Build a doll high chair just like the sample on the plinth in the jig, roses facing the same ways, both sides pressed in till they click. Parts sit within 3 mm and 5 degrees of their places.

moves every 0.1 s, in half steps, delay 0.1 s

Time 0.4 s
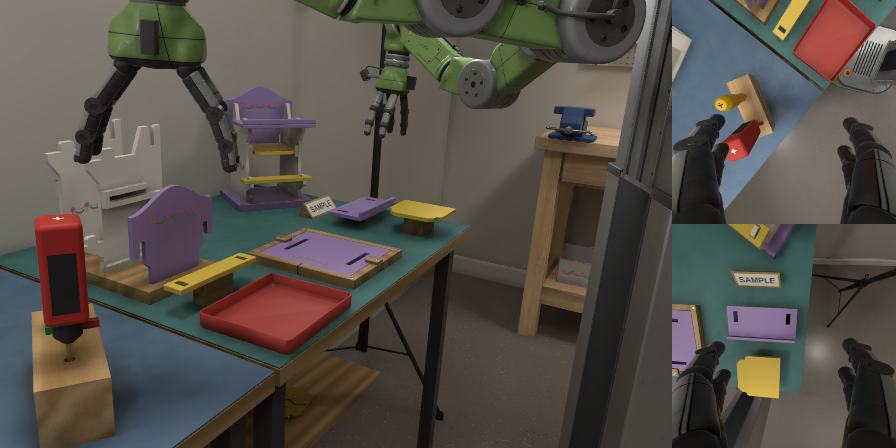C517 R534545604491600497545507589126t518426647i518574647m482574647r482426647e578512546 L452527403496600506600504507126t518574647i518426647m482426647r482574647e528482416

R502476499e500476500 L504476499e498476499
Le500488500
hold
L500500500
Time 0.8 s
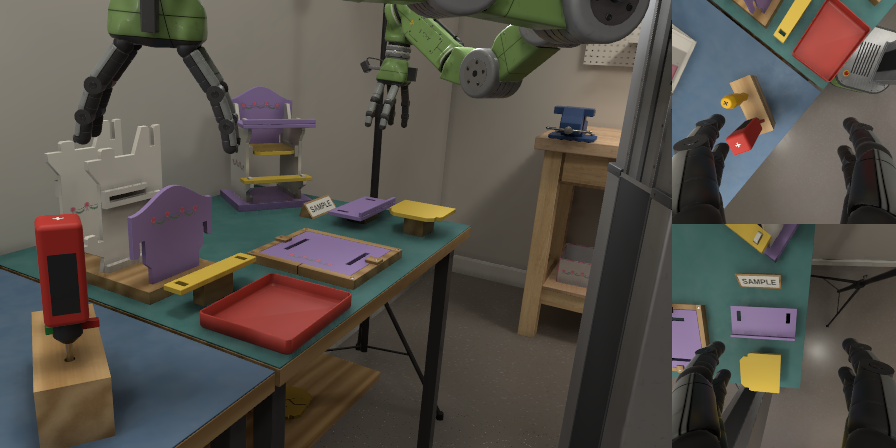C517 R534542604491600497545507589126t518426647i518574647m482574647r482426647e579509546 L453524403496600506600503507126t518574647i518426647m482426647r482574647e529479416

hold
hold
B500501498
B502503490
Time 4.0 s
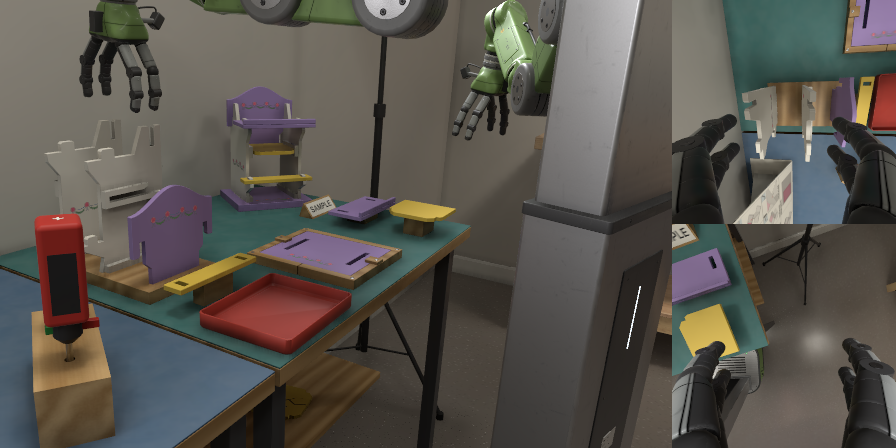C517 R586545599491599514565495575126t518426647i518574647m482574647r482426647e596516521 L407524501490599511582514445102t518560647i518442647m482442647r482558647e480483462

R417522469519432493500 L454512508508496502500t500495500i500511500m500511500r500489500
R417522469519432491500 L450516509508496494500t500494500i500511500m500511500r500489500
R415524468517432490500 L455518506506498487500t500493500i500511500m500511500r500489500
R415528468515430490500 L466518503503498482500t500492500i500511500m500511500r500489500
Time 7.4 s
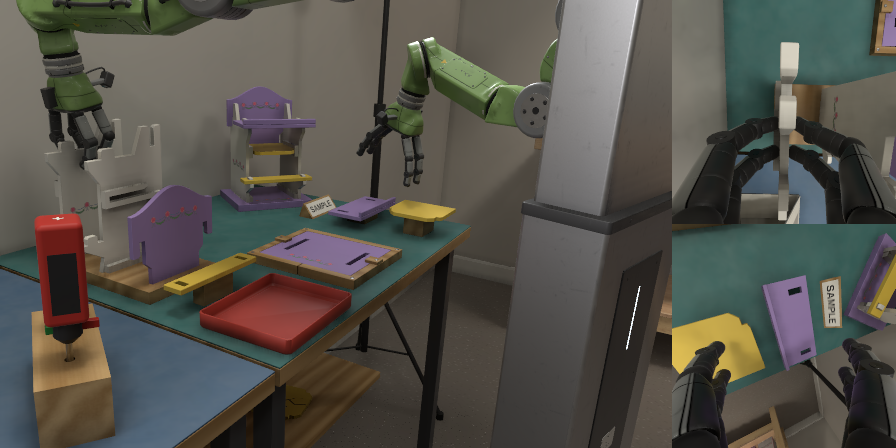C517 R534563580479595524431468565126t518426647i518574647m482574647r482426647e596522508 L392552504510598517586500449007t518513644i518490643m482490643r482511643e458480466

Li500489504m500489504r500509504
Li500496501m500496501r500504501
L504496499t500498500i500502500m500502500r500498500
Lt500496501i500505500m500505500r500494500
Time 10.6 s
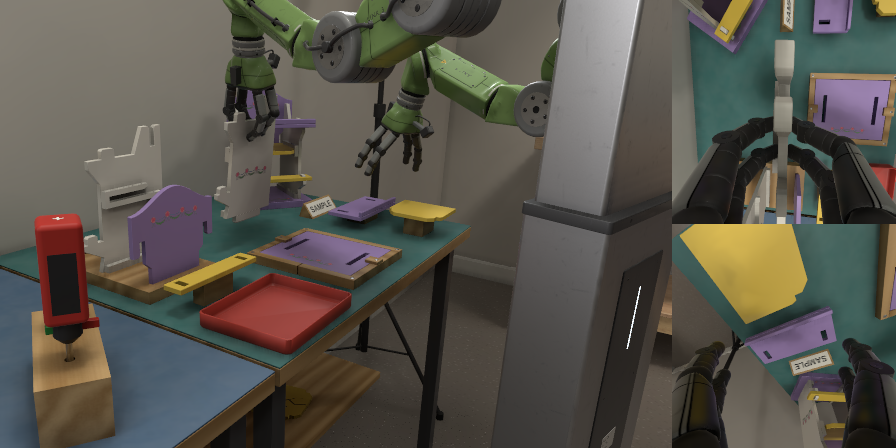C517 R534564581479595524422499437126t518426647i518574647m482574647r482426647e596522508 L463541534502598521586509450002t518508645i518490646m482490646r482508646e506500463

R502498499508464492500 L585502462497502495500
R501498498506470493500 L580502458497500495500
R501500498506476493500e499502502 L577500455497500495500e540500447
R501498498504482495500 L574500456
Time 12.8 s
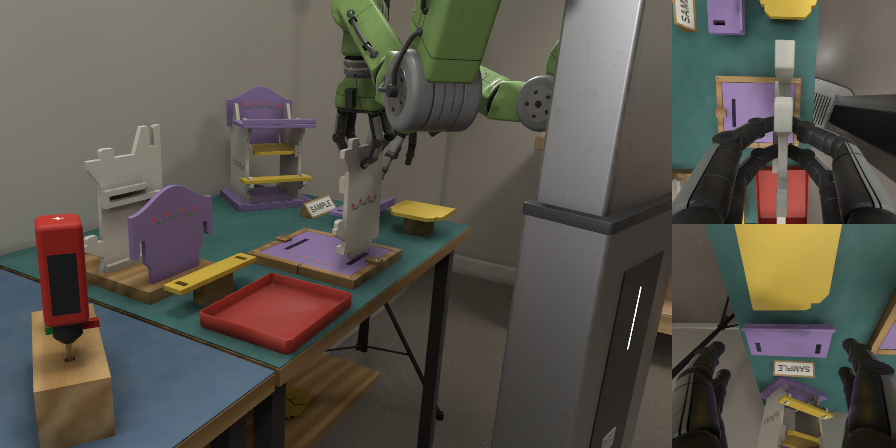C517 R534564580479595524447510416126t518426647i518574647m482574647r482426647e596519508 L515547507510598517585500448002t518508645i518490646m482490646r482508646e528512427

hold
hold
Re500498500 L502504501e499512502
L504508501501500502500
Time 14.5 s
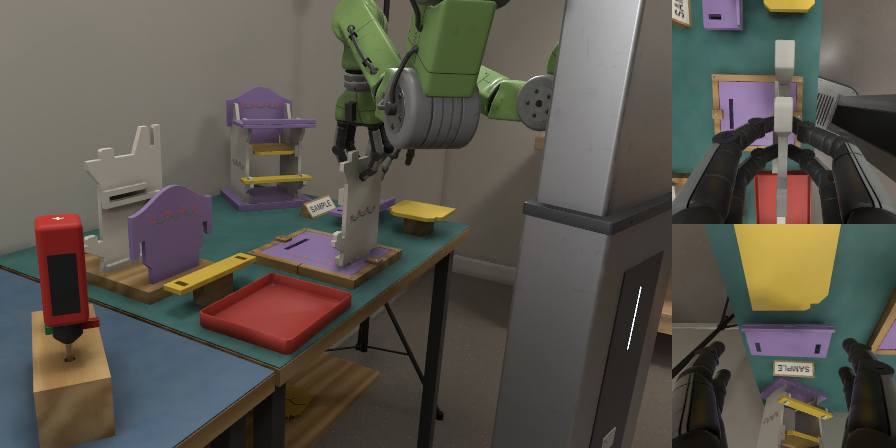C517 R534563580479595524447510416126t518426647i518574647m482574647r482426647e597519508 L515553507509598517585501448002t518508645i518490646m482490646r482508646e528518427

L502524499
L503524497
Re500500500 L502522499e499522502
L502512499
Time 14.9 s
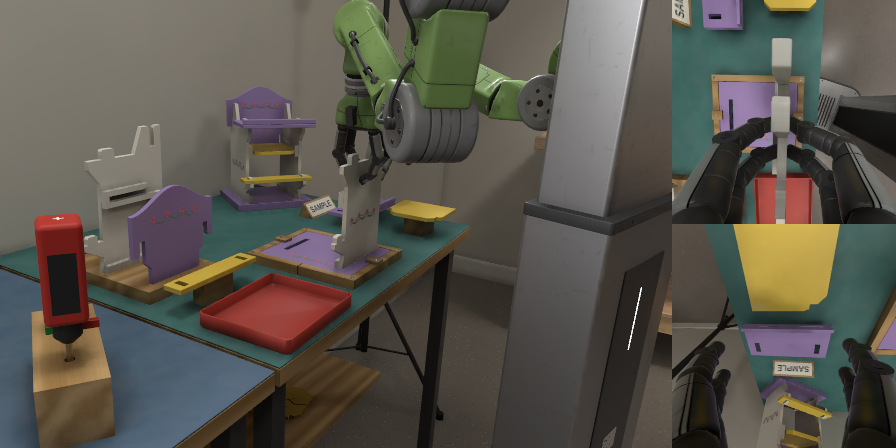C517 R534563580479595524447510416126t518426647i518574647m482574647r482426647e597519508 L515554507508598519586503448002t518508645i518490645m482490645r482508645e528521427

L502502499
L502496499
L502490499
L502490499
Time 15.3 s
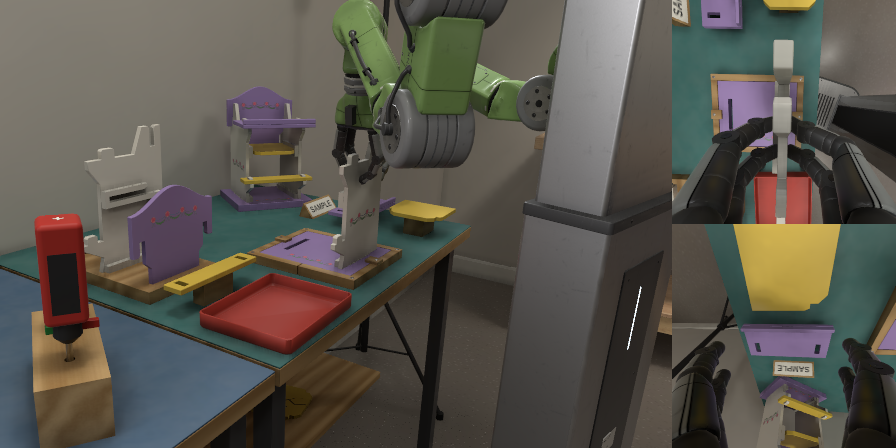C517 R534564580479595524447510416126t518426647i518574647m482574647r482426647e597519508 L515554507509598517585501448002t518508645i518490645m482490645r482508645e528523428

hold
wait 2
Lt500479488i500531481m500531481r500468480
L501488496t500492497i500512495m500512495r500488495
L497470489502498501500t500501500i500499500m500499500r500501500
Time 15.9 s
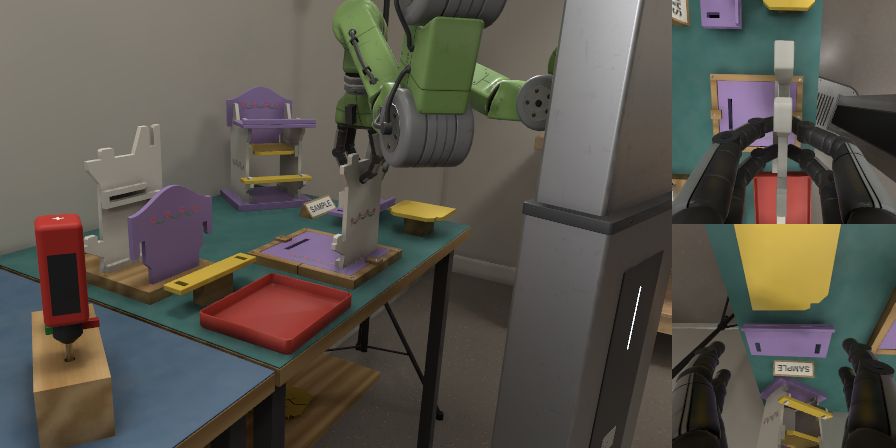C517 R534563580479595524447510416126t518426647i518574647m482574647r482426647e597519508 L515554508509598517586501448003t518508645i518490646m482490646r482508646e528523429

L491450481
L478432473501500502500t500501499i500499499m500499499r500501499
L462428473501500502500t500501499i500498499m500499499r500501499
L435440486501500502500t500506500i500494500m500495500r500506499
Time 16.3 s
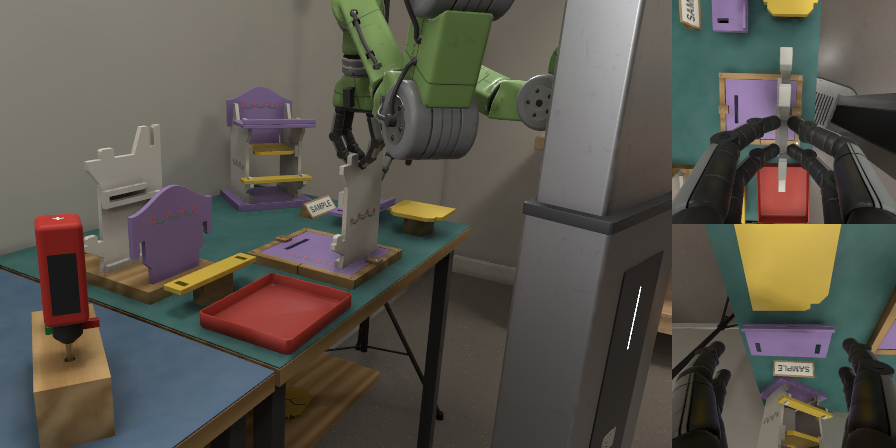C517 R534563580479595524447510416126t518426647i518574647m482574647r482426647e597519508 L512544504508598519586503449006t518510645i518489646m482488646r482512647e528519428

Re500502500 L413458501501500504500t500512501i500488501m500488501r500511499e502452532
Re500504500 L403474512503500505500t500516501i500485501m500485501r500516500e492456537
L400480518503498505500r500512501
L397484519505498505500m500493500
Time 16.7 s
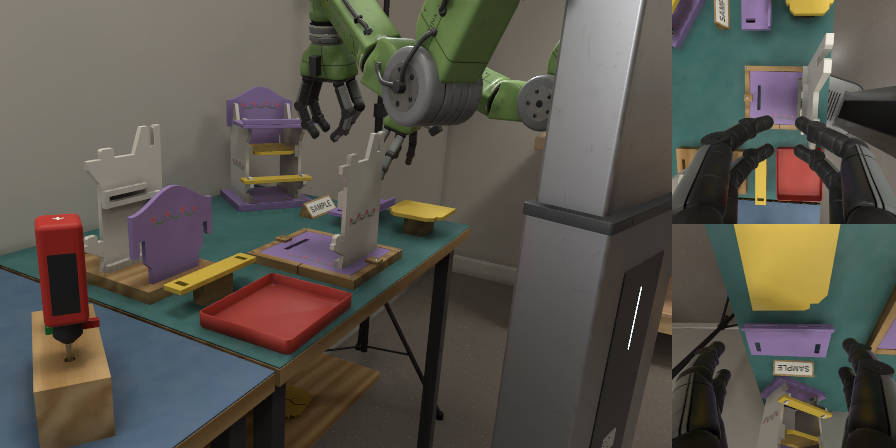C517 R534563580479595524447510416126t518426647i518574647m482574647r482426647e597519508 L496534504506598521586505449029t518522646i518478646m482478646r482523646e528510434

L398482517504500507500
L399482513504500507500
L397484511
L396488506503498503500
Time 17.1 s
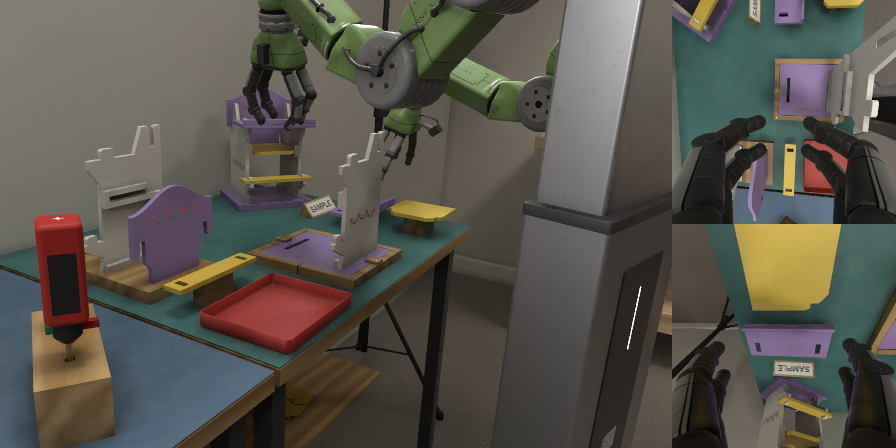C517 R534563580479595524447510416126t518426647i518574647m482574647r482426647e597519508 L474530508503597524586510449041t518528646i518472646m482471646r482529647e520506445

L396490500504498501500
L395494489504500501500
L397496482502500499500
L397500473501500496500
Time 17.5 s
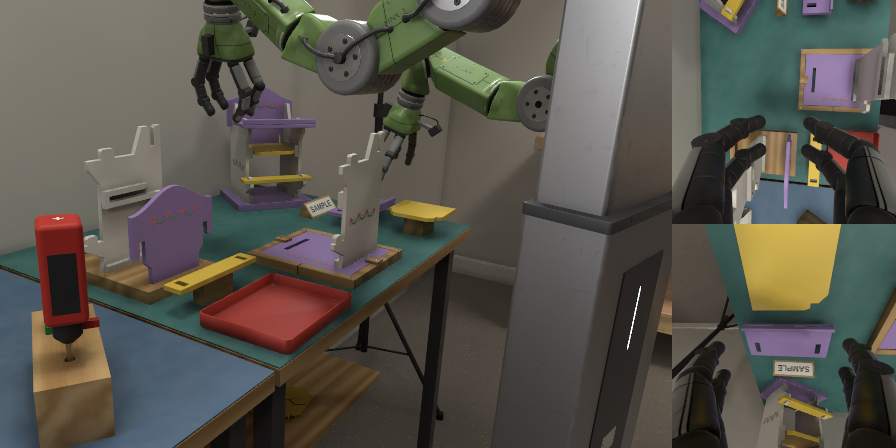C517 R534564580479595524447510416126t518426647i518574647m482574647r482426647e597519508 L451528508503597526586511450041t518528646i518471646m482471646r482529647e506503453

L400504466502500494500
L402508456502500492500
L410512452500502492500
L420512451498502491500
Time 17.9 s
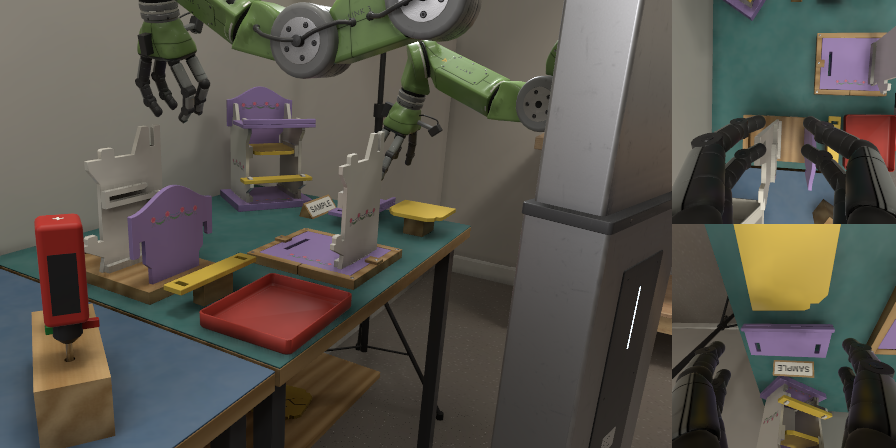C517 R534563580479595524447510416126t518426647i518574647m482574647r482426647e597519508 L427528500509596527586506450041t518528646i518471646m482471646r482529647e486496455

L434512453498500491500
L453510462500500494500
L470508473499500496500
hold
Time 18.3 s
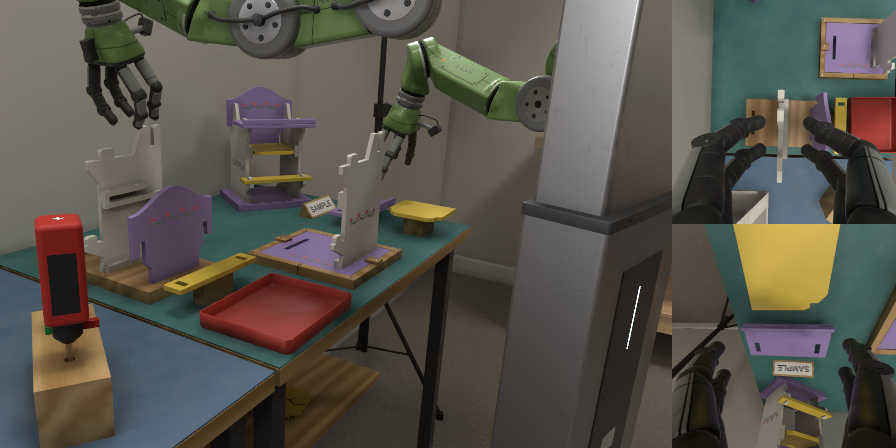C517 R534563580479595524447510416126t518426647i518574647m482574647r482426647e597519508 L415531492515595527586501449041t518528646i518471646m482471646r482529647e477492454

L499500496
hold
hold
hold
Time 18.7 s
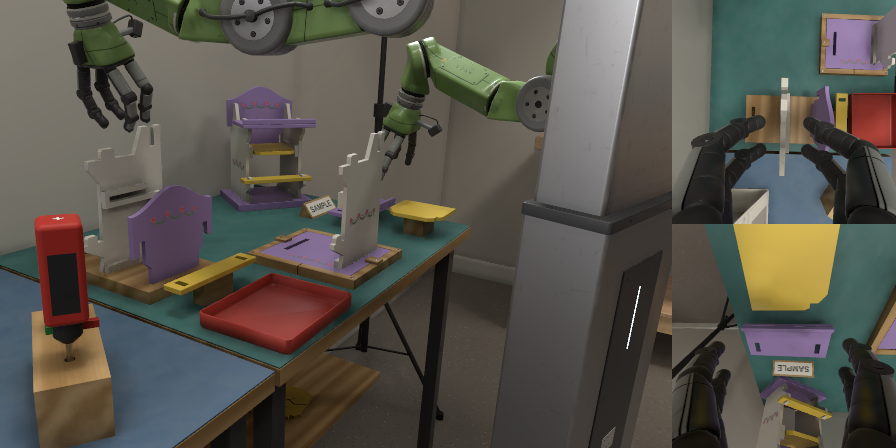C517 R534563580479595524447510416126t518426647i518574647m482574647r482426647e597519508 L414531490516595526586500449041t518528646i518471646m482471646r482529647e475492454

hold
L504498501
hold
hold
hold
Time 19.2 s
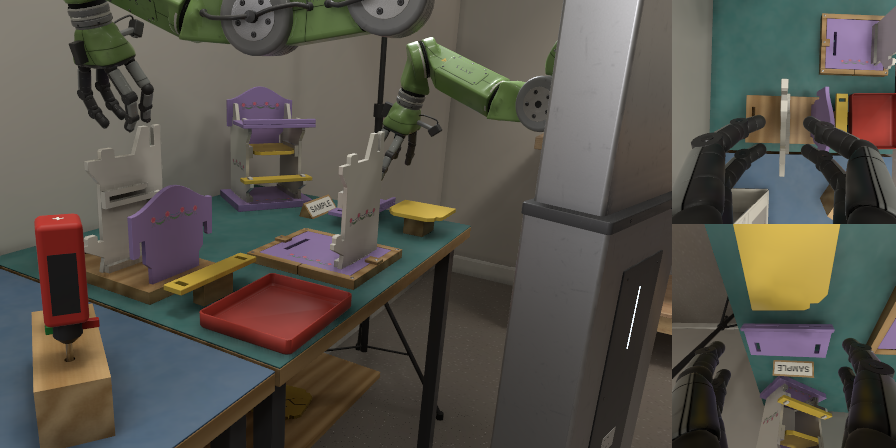C517 R534563580479595524447510416126t518426647i518574647m482574647r482426647e597519508 L414531490516595526586500449041t518528646i518471646m482471646r482529647e476492454

L502522501t500495500i500505500m500505500r500495500
L502548501502502501500t500491500
L502564501t500496500m500505500r500495500
L502566501t500496500i500505500m500505500r500495500
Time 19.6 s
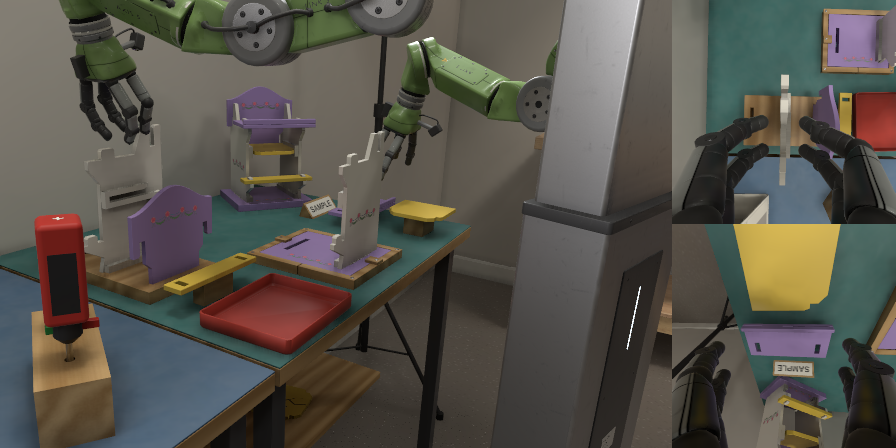C517 R534563580479595524447510416126t518426647i518574647m482574647r482426647e597519508 L414540491516595527585500448030t518522646i518476646m482476646r482524647e476497454

L502560501t500497500m500505500r500495500
L502546499t500499500i500501500m500501500r500498500
L502532499t500493498i500511497m500511497r500489497
L504522499t500499500i500502500m500501500r500499500
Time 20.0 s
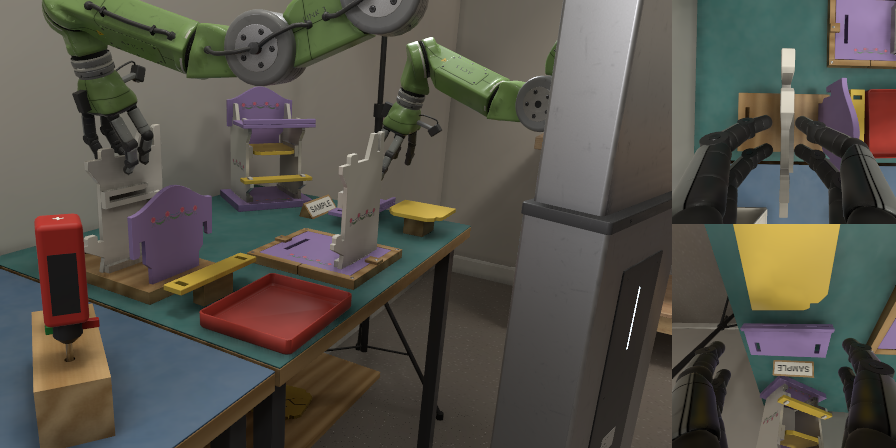C517 R534563580479595524447510416126t518426647i518574647m482574647r482426647e597519508 L414550491517595527585500448025t518520646i518479646m482479646r482520647e477501454

L504510499t500496499i500506498m500506498r500493498
L502504499t500503501i500497501m500497501r500503501
Li500497501m500497501r500503501
L502498499
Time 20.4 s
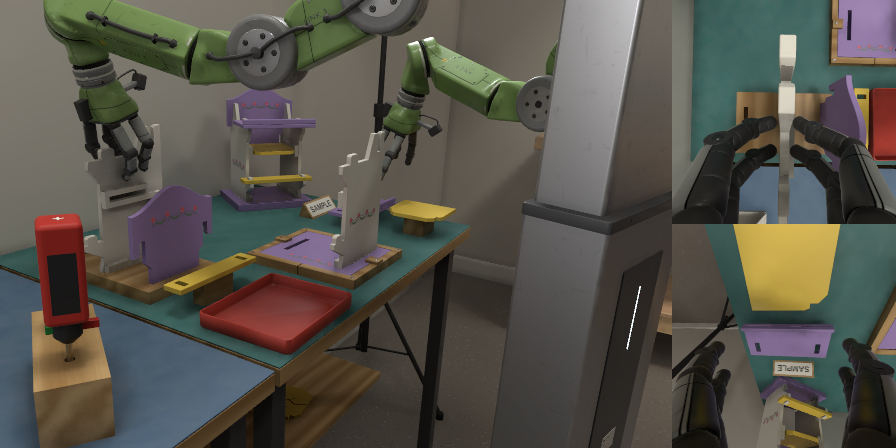C517 R534563580479595524447510416126t518426647i518574647m482574647r482426647e597519508 L414553491516595527585500448018t518517646i518483645m482483645r482516646e477503453

Lt500498501i500501501m500501501r500498501
Lt500496500i500504500m500504500r500495500
Lt500495500
Lt500495500i500505500m500505500r500494500
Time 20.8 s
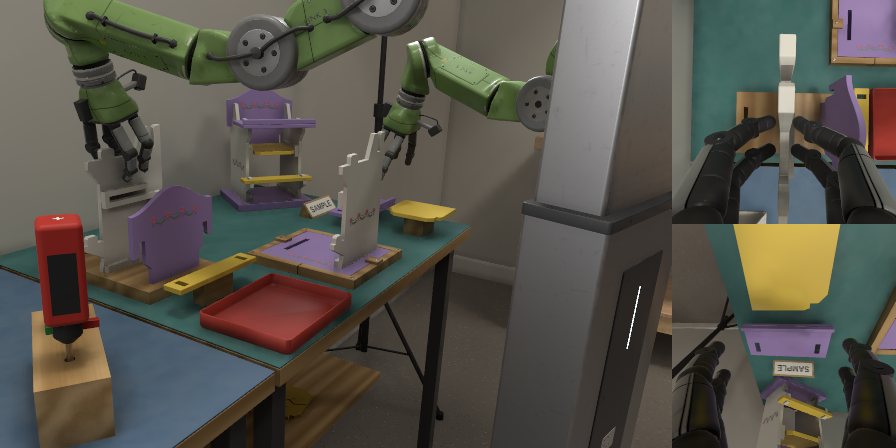C517 R534563580479595524447510416126t518426647i518574647m482574647r482426647e597519508 L414552491516595527585500448017t518516647i518484646m482484646r482515647e477503453

Lt500495500i500504500m500504500r500495500
Lt500495500i500504500m500504500r500495500
Lt500495500i500505500m500505500r500494500
Lt500499500i500501500m500501500r500498499
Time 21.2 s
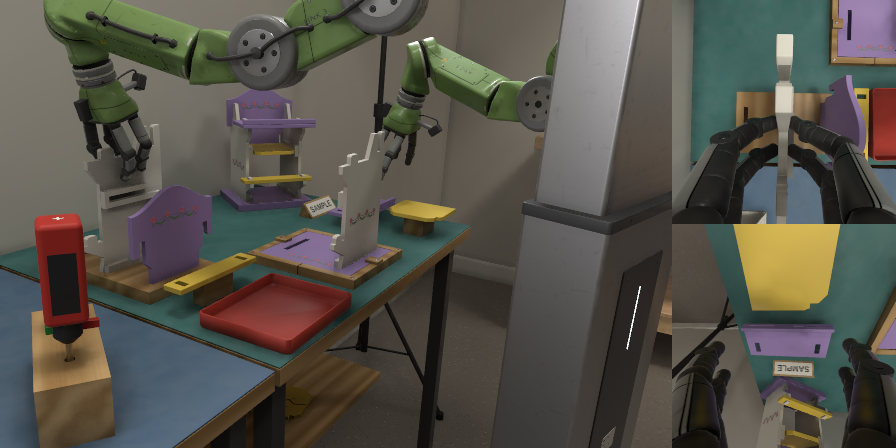C517 R534563580479595524447510416126t518426647i518574647m482574647r482426647e597519508 L414552491516595527585500448007t518510647i518487647m482488647r482511647e477503453

Lt500489494i500517492m500517492r500483491
Lt500478487i500532480m500532480r500468479
L502494501t500472481i500541471m500541471r500460470
L502472501t500473482i500539472m500540472r500461471
L506450502t500474483r500461472
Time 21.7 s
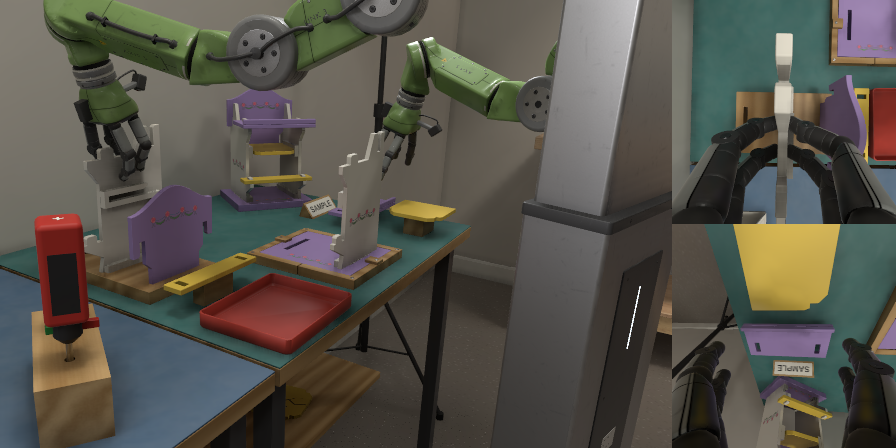C517 R534563580479595524447510416126t518426647i518574647m482574647r482426647e597519508 L414552491516595527585500448002t518508645i518489646m482490646r482508646e477502453

L526444518499500502500
L548452536501500504500
L570470555500500506500
L581488566500498506500
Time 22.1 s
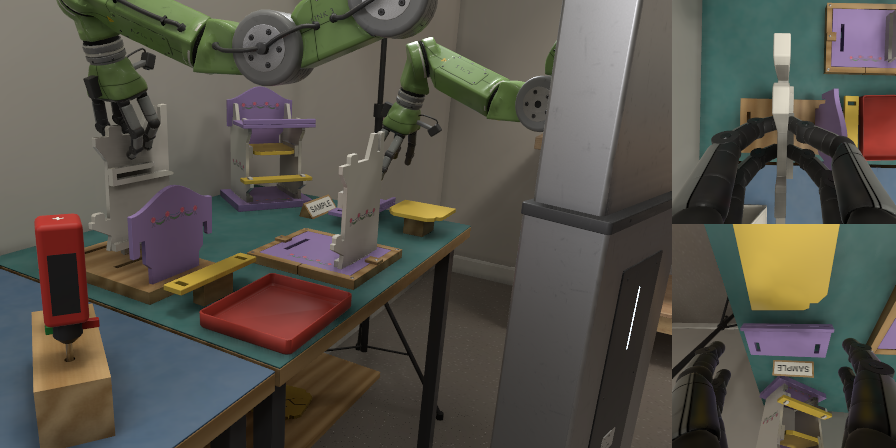C517 R534563580479595524447510416126t518426647i518574647m482574647r482426647e597519508 L418543494514595527586502448002t518508645i518489645m482490646r482508645e481502454

L586498570500498506500
L586500570500500506500
L586500565500500506500
L589500562e550518508
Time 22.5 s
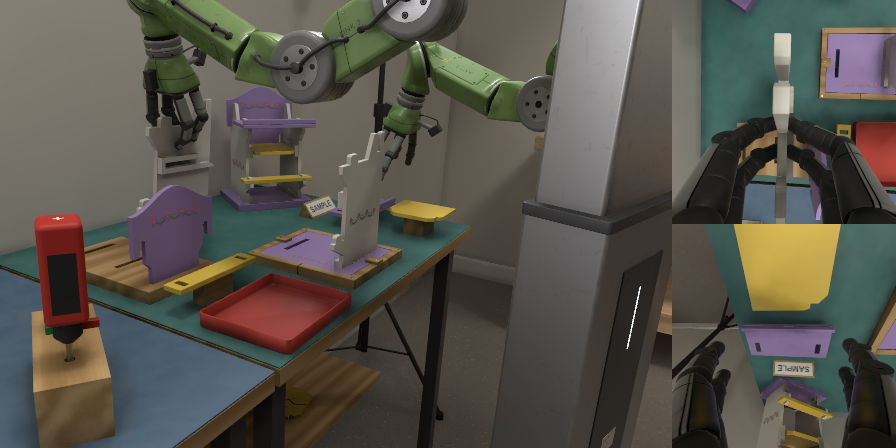C517 R534563580479595524447510416126t518426647i518574647m482574647r482426647e597519508 L435542509508596527586507449002t518508645i518489645m482490646r482508645e494508457

L592500557501500502500e548514505
L594498551e546512500
L594500541501500498500
L595498533502500494500
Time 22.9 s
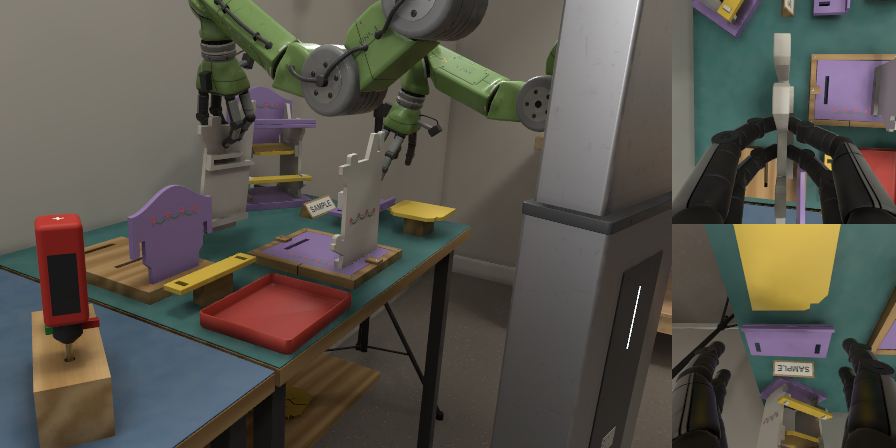C517 R534564580479595524447510416126t518426647i518574647m482574647r482426647e597519508 L454542522505596527586509449002t518508645i518489645m482490646r482508645e504511458

L590500519501500490500
L586500505501502488500
L578506497501502488500
L569512492501502490500
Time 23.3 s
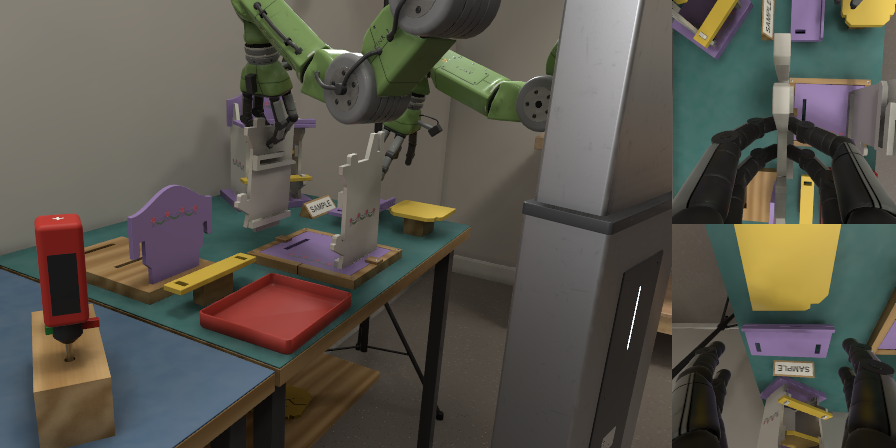C517 R534564580479595524447510416126t518426647i518574647m482574647r482426647e597519508 L473543527510596527586505449002t518508645i518489645m482490646r482508645e512514456

L548518491
L529520492499500496500
L514514496
L505504497
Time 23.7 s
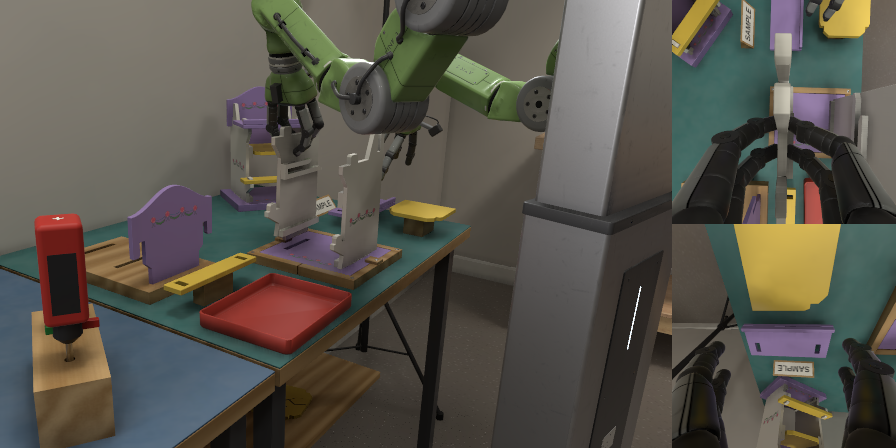C517 R534563580479595524447510416126t518426647i518574647m482574647r482426647e597519508 L484546526515595527586501449002t518507645i518489645m482490646r482508645e516516451

hold
hold
hold
hold
hold
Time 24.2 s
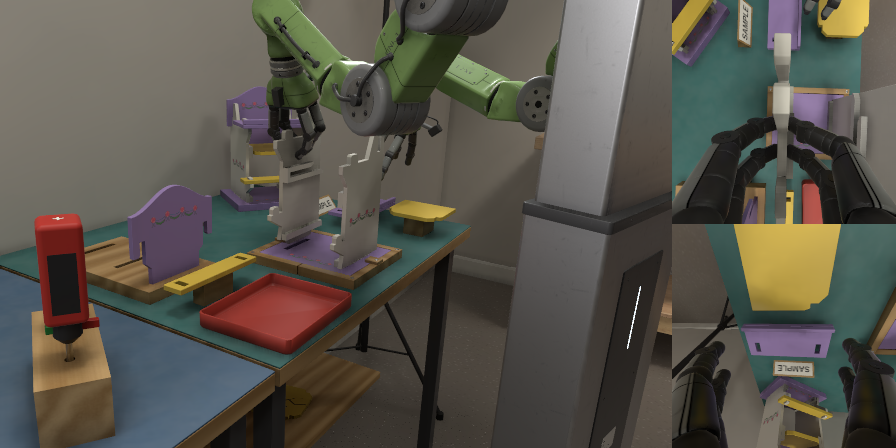C517 R534563580479595524447510416126t518426647i518574647m482574647r482426647e597519508 L485547526516595527586500449002t518508645i518489645m482490646r482508645e517517451

L501498496
hold
L501498498
hold
Lt500474484i500539472r500462473
L501500498502502501500
